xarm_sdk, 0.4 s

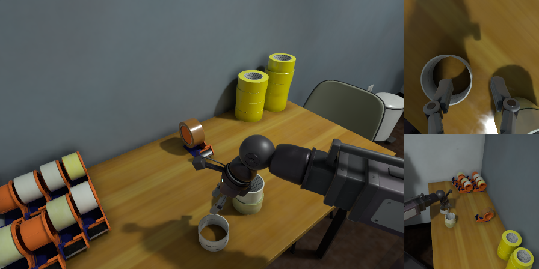R 209 583 98, -2 44 -90, 100 5 0, 42. Camera -179 539 609, 78 15 -60, 18 -98 -2
arm.set_servo_cartesian([209.4, 583.1, 98.1, 179.8, -25.8, 93.1])
arm.set_gripper_position(510)

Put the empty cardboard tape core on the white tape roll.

arm.set_servo_cartesian([210.2, 583.1, 49.4, 179.8, -25.9, 93.1])
